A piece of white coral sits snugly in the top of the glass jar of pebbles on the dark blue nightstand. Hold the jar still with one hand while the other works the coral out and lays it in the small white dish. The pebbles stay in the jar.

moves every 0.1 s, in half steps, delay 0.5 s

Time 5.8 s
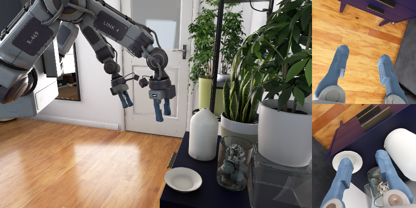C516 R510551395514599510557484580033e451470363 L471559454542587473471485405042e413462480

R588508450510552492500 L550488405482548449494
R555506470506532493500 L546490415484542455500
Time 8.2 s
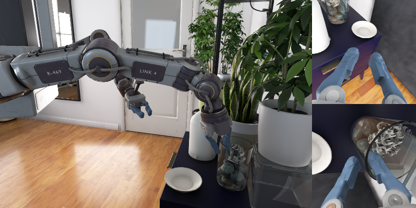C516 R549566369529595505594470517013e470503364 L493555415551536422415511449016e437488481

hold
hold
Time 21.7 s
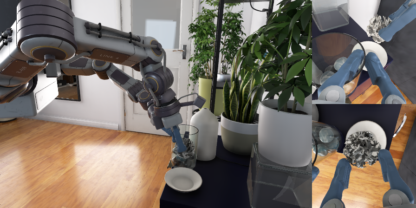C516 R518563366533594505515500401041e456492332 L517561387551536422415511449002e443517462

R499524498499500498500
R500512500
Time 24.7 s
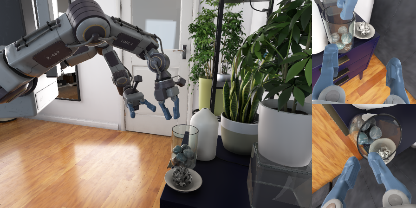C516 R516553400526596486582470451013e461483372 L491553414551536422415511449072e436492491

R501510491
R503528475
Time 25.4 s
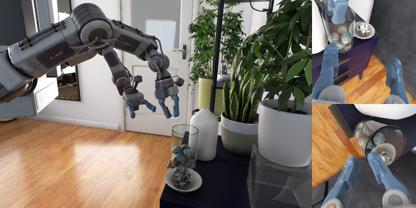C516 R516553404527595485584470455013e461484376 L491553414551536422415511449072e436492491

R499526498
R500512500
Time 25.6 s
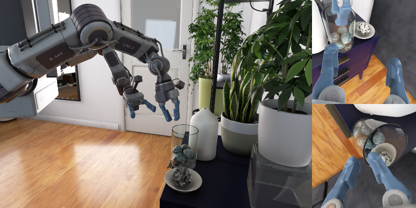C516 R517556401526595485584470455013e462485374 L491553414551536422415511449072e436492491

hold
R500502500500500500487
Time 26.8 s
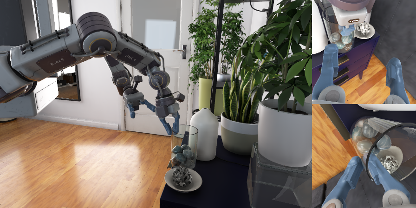C516 R517567399526595485584470455003e464489372 L491553414551536422415511449072e436492491

R503440501
R504432500
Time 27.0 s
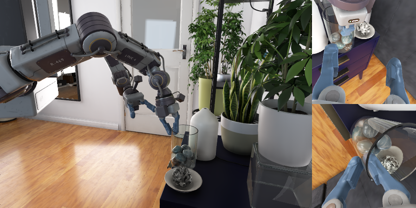C516 R517567399526595485584470455003e464489372 L491553414551536422415511449072e436492491

R503426501
R500430500
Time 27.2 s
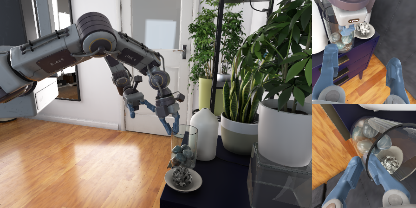C516 R517567399526595485584470455002e464489372 L491553414551536422415511449072e436492491

R500434500
R502450499
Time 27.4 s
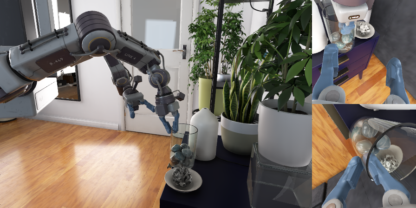C516 R516563399525596486584471455003e463487372 L491553414551536422415510449072e436492491

R503468501
hold
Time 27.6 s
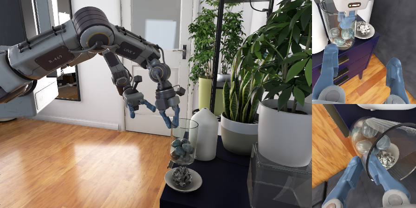C516 R517558399525596486584471455003e462484372 L491553414551536422415511449072e436492491

hold
hold
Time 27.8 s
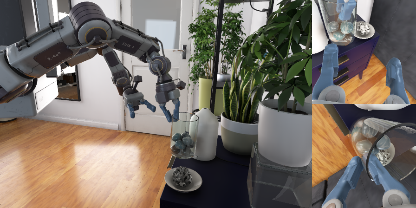C516 R516553399525596486584471455003e460482372 L491553414551536422415511449072e436492491

hold
R510496483499492498500
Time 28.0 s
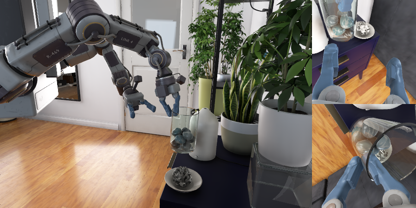C516 R516549399525596486584471455003e460481372 L491553414551536422415511449072e436492491

R522496468499484496500
R541496447499474496500
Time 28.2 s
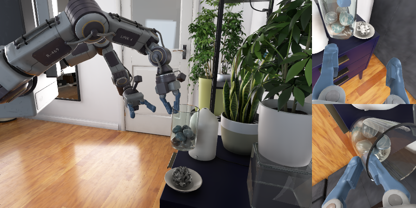C516 R517548399526596486584471455003e459481373 L491553414551536422415511449072e436492491

R558496436499466496500
R577496433499460498500
R587496433497456499500
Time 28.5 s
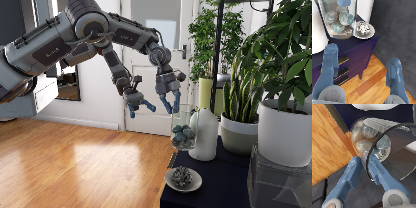C516 R517548399526596486584471455003e459480372 L491553414551536422415511449072e436492491

R596494432497454499500
R597494429499454496500
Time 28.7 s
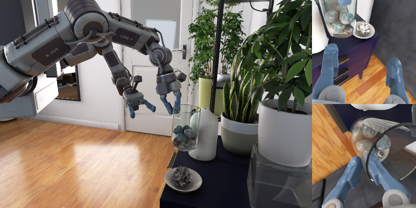C516 R518548396527596487586470459003e460480369 L491553414551536422415511449072e436492491

R595496425499454496500
R591502425498456494500
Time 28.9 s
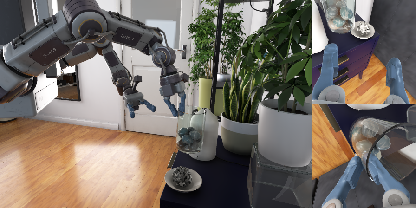C516 R523548391528595490590470468003e461481367 L491553414551536422415511449072e436492491

R569520442498466494500
R545542463496476495500
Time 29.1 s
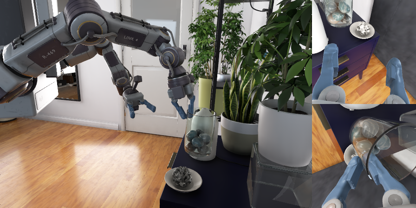C516 R528548387528596493593471476003e461483366 L491553414551536422415511449072e436492491

R523562482
R512568491
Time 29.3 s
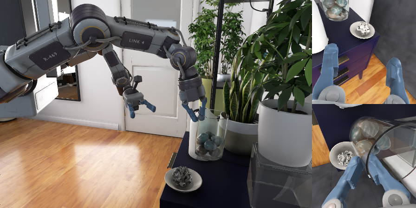C516 R538548380529596498595471491003e465489368 L491553414551536422415511449072e436492491

R506564498
R504554499
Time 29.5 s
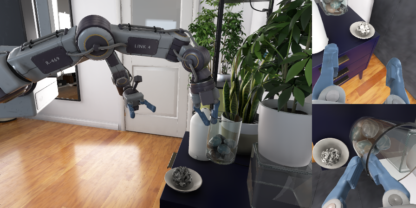C516 R543549376529596501596471499003e466493368 L491553414551536422415511449072e436492491

R503542501
R503532501502500499510
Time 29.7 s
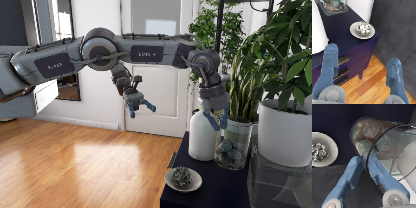C516 R548551372530595502595470507003e468499369 L491553414551536422415511449072e436492491

R503520501502500499507
hold
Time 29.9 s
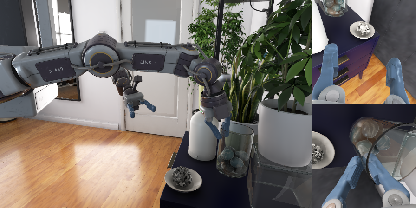C516 R548557371530595502595470510003e469502368 L491553414551536422415511449072e436492491

hold
R500500500
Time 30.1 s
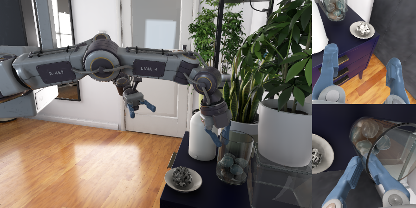C516 R549563371530595502595470510003e470505367 L491553414551536422415511449072e436492491

R500476500
R496448500500500500512
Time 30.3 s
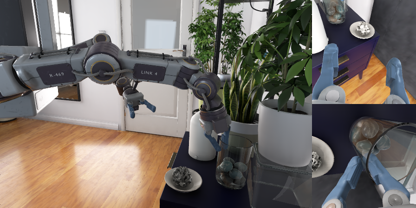C516 R548566371530595502595470510003e470506367 L491553414551536422415511449072e436492491

R475428497
R448420493501500502531
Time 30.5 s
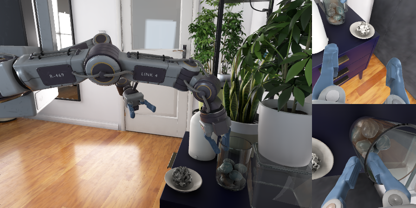C516 R549566371530595503595470510013e470506367 L491553414551536422415511449072e436492491

R415422491
R390424490501500502538
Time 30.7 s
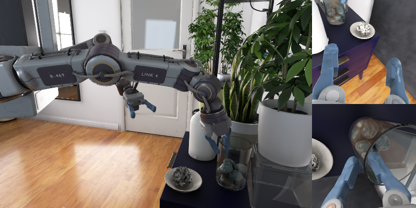C516 R549567371530595503595470510013e470506367 L491553414551536422415511449072e436492491

R378428491
R375432489498498501531
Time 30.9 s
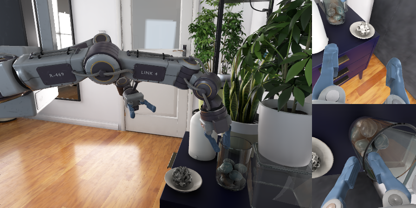C516 R549562371531595503595469510014e469502366 L491553414551536422415511449072e436492491

R389442491
R409454493
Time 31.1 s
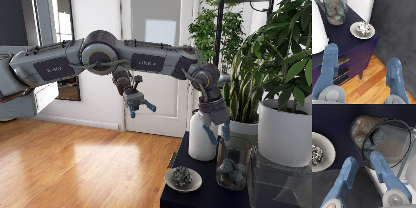C516 R545556370531595503595469509028e466492361 L491553414551536422415511449072e436492491

R442470495
hold
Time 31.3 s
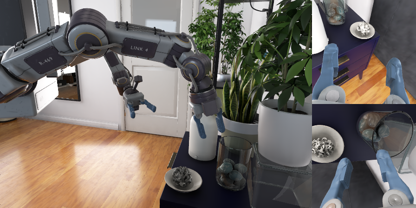C516 R538551369530595503595469509041e463487356 L491553414551536422415511449072e436492491

hold
hold
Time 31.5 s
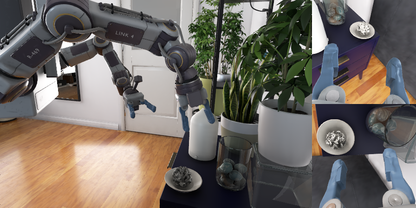C516 R529546368531595503595469509059e457479348 L491553414551536422415511449072e436492491

R498500501
hold
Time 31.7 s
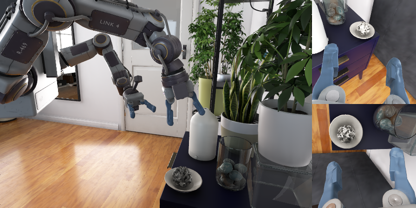C516 R519541368531595503594469510072e450474341 L491553414551536422415510449072e436492491

hold
hold
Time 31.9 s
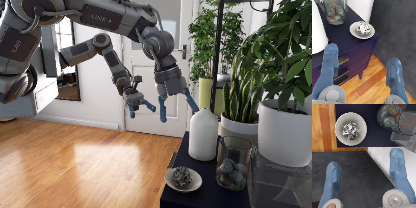C516 R517540367531595503595469510072e449474341 L491553414551536422415510449072e436492491

hold
hold
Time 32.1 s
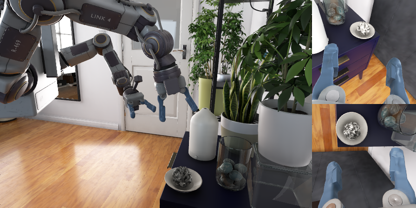C516 R517539367530595503595469510072e449474341 L491553414551536422415511449072e436492491

hold
hold
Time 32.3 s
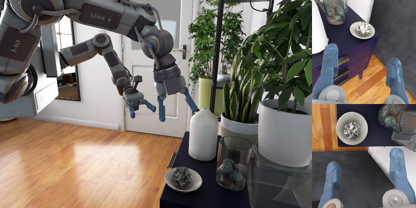C516 R517539367530595502595470510072e449474341 L491553414551536422415511449072e436492491

hold
hold
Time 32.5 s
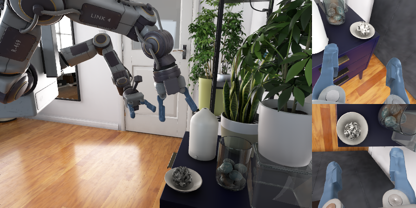C516 R517539367530595502595470510072e449474341 L491553414551536422415511449072e436492491

hold
hold
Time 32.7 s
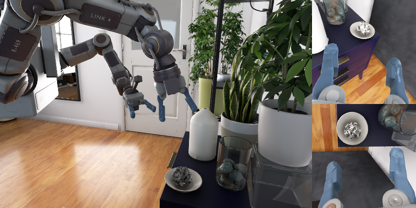C516 R517539367530595502595470510072e449474341 L491553414551536422415511449072e436492491

done
